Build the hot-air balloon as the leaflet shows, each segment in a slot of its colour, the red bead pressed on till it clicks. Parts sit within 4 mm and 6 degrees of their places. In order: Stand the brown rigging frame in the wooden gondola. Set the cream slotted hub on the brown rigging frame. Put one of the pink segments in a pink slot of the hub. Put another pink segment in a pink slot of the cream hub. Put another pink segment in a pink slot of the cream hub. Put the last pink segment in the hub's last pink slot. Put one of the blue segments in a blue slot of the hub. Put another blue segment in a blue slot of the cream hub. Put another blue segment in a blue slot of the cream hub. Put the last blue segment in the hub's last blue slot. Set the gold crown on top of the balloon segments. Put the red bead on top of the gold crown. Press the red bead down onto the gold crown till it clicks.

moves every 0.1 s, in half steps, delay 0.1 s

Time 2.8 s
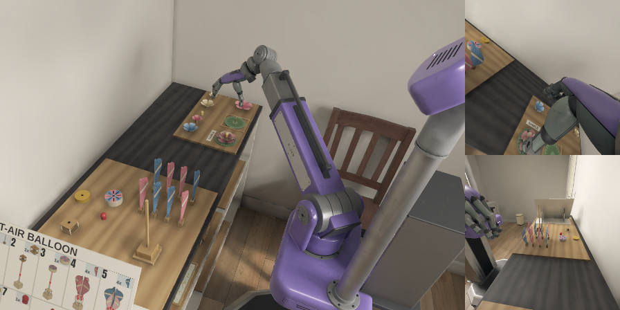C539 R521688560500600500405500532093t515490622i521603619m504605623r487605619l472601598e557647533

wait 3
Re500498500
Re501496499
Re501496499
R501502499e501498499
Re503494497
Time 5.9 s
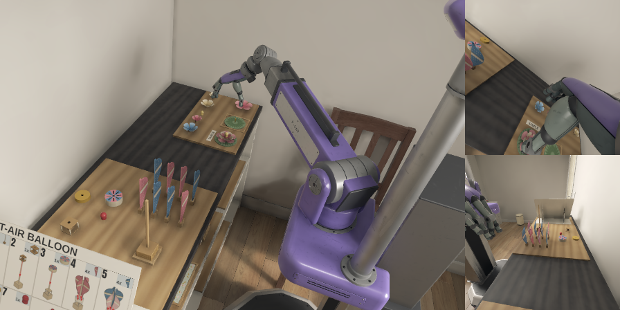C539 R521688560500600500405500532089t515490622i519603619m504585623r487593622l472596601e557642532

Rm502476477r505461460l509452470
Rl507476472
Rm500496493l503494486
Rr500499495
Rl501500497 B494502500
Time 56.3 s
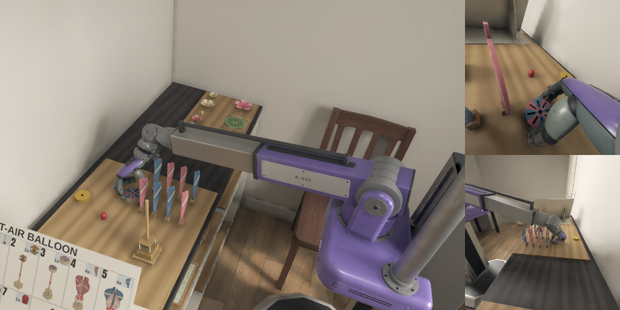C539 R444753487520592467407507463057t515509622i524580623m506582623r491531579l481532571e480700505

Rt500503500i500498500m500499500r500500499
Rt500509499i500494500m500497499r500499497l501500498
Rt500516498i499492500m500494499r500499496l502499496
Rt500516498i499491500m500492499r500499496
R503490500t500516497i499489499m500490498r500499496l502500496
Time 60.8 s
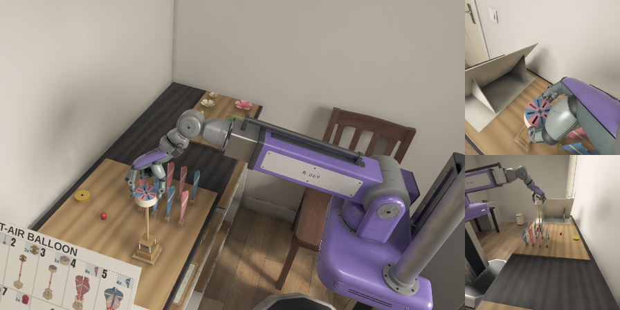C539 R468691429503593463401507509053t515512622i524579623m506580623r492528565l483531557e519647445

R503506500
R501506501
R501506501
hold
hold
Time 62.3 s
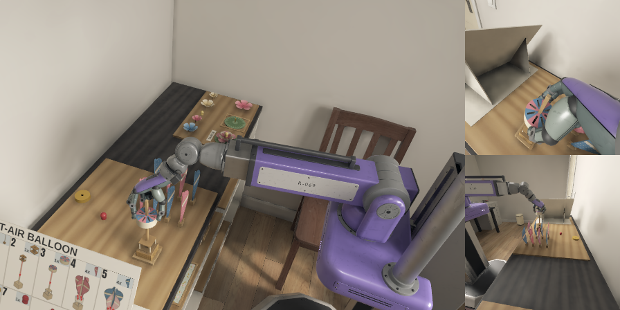C539 R468714429503593463401507509053t515512622i524579623m506580623r492528565l483531557e519665444

R501570501
R501566501
R501562501
R503550503
R501534501t499512498i499492500m501493499
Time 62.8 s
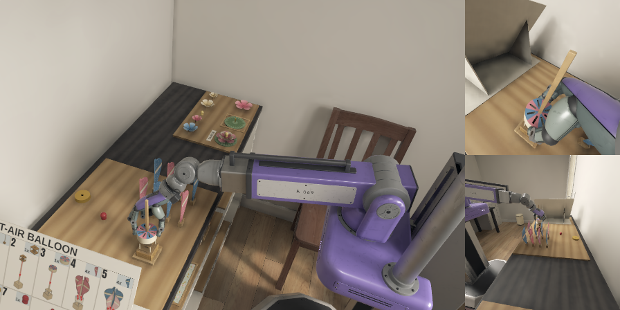C539 R468732429503593463401507509053t515512622i524579623m506580623r492528565l483531557e519679445

R501516501t500504500i500497500m500498500r500500499
Rt500499500i500501500m500501500r500500501
Rr499500500
Rt500499500i500501500m500501500r500500499
Rm500501500r500500499
Rt500497500i500503500m500503500
Rt500494499i500508500m500506500r500500503l500500503
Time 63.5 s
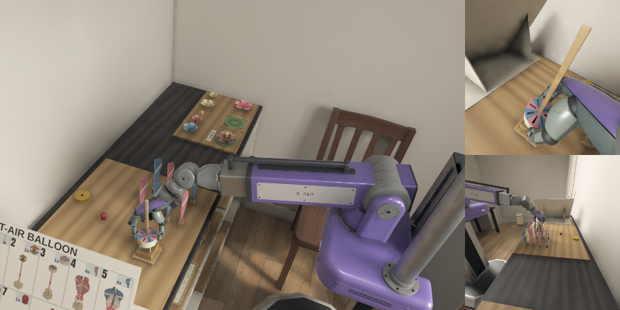C539 R468736429503593463401507509058t516509623i524581623m506583623r492528566l483531557e519683445

Rt500492499i499510499m500509500r500501506l500500505
Rt500496500r500501506l500501510
Rr500500505l500500506
Rr500501503
Rr500501503l500500502
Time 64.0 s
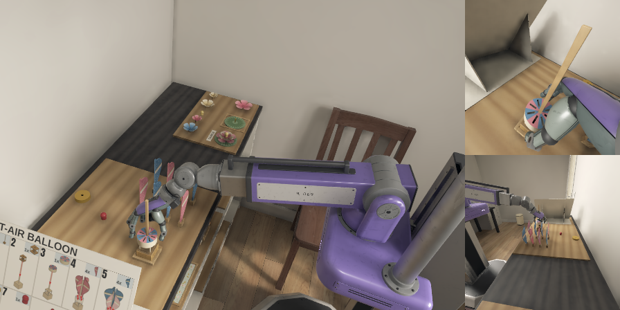C539 R468736429503593463401507509074t515503622i523592622m506592623r492529574l482531565e519683445

Rl500501502
Rr500501503l500501502
Rl500501502
Rr499501502l500501504
R501496501
R501482507
R500466514
R500452520
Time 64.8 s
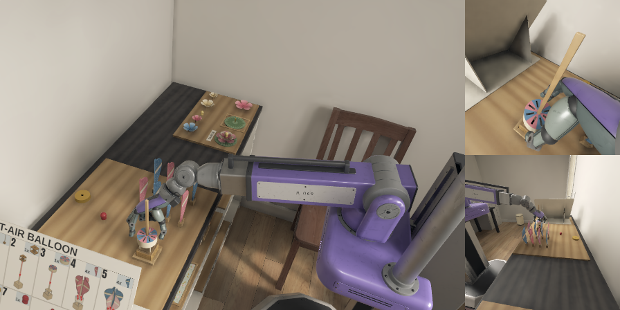C539 R468733430503593463401507509074t515503622i523592622m506592623r491531579l482532570e519682445

R499444527t500502500i500492501m500499500
R498448545500504503500t500505500i500488501m500495500
R495454565500508503500t499508500i500486501m500492500
R489456582501508504500t499510499i500488500m500489500
R487454591501508504500t500509500i500489500m500489500
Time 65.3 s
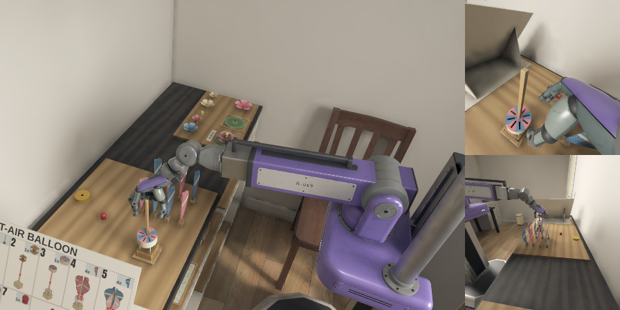C539 R466721441501593464401506513059t515508622i523579623m506586623r491531579l482532570e519673452

R487456593501508504500t500507500i500489500m500489500
R487462596500510503500t500506500i500493500m500489500
R487474599500510503500t500507500i500494500m500489500
R485488601500510503500t500508500m500494500
R487506599500512503500t500508500m500494500
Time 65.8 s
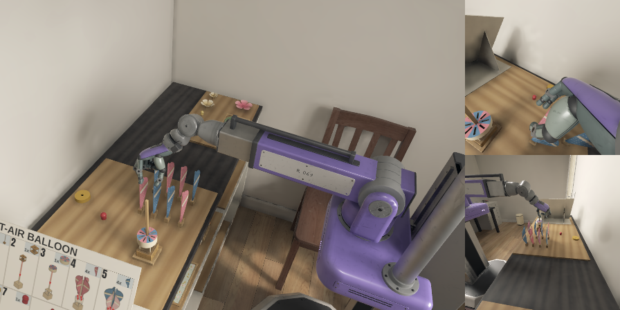C539 R462712466495593464402503521032t515520622i524566623m506569623r491531579l482532570e516665470

R485518592500512503500t500509500
R489520571500510503500t500506500i500499500
R495516548500508503500t500503500
R499508524501506501500t500503500
hold
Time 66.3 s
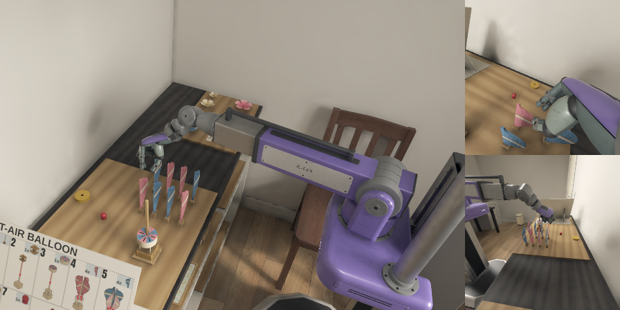C539 R459716485490593464404501529020t515529622i523564623m506564623r491531579l482532570e514669486

hold
hold
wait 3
R501500499
hold
hold
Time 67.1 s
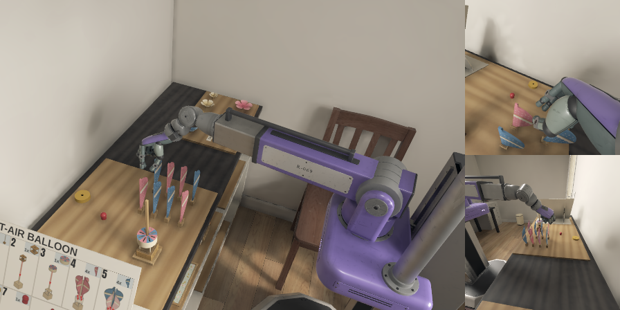C539 R459716485490593465404501530018t515531622i523564623m506564623r491531579l482532570e514669486

hold
R501512496t500502500i500498500m500499500
R500528489t500506498i500496499m500497499r500500498l501500500
R498538484t500502500i500498500m500498500r500500499l500500501
R497540486t500502499i500499500m500499499
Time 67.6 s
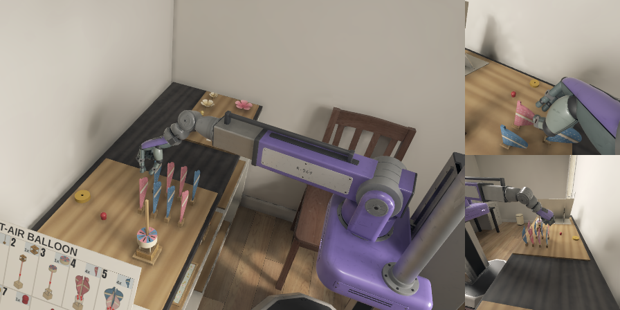C539 R458720483490593464404501530012t515534622i523561623m506563623r491531578l482532570e514672485

R498536487t500505498i500498500m500497499r500499497l500500499
R497528489t500499500i500501500m500499500r500500499l500500501
R500514492t500501500i500499500
Rt500497501i500501500r500500501
hold
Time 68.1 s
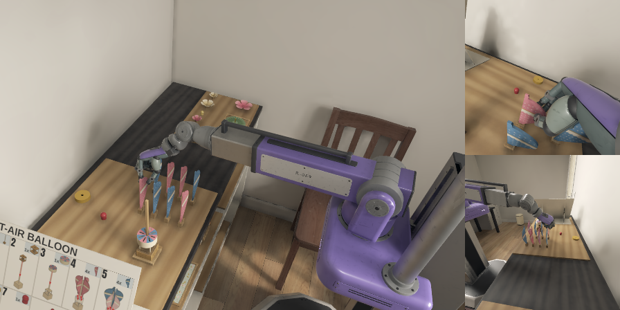C539 R457728480490593464404501530010t515536621i524561623m506561623r491531578l481532570e513679482

R501498501t500500501i500499500m500499500
Rt500504500i500495499m500495500
Rr500500499
Rt500505500i500496499m500495500
Ri500496499m500495500
Rt500503500i500496499m500495500
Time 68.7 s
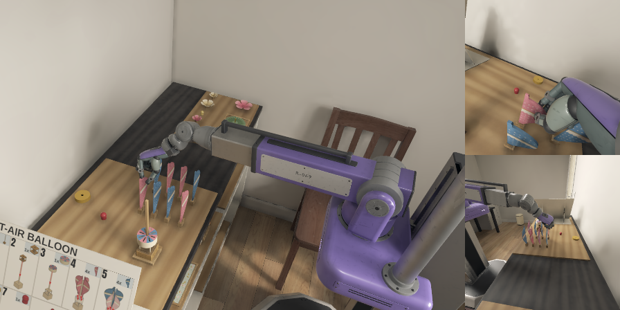C539 R457728480490593465404501530002t515539622i524556621m506556623r491531578l481532571e513679482

Rt500499500m501500500
Rt500505498i499500500m500499499r500500499l501500500
Rt501510496i499499500m500497498r500499496l501500497
Rt501514494i499497499m499494497l502499496
Rt501512495r500499496
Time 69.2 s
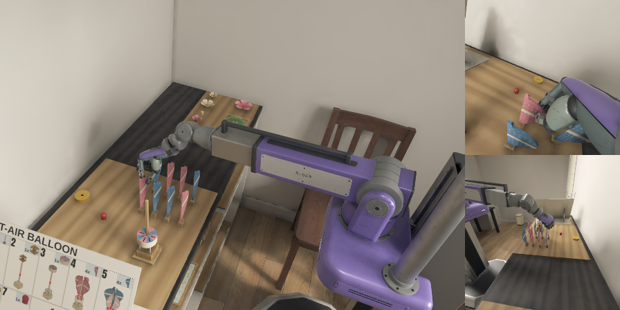C539 R457728480490593465404501530000t515540622i523555621m506555623r491531577l482532569e513679482

Ri499495498m499493497r500499496l502500496
Rr500499496l502500496
Rr500499496l501500496
Rm500494497r500499496l501499496
R501496501r500499496l500499496
R503484503r500499496
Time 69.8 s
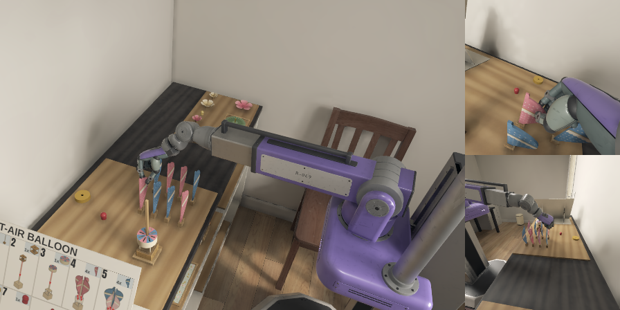C539 R457728480490593465404501530000t515541621i523555621m506554623r491529571l483531562e513679482

R503470503r500499496l500500498
R504458501r500500496l501501498
R503454500
R501456501
R501464501r500500497
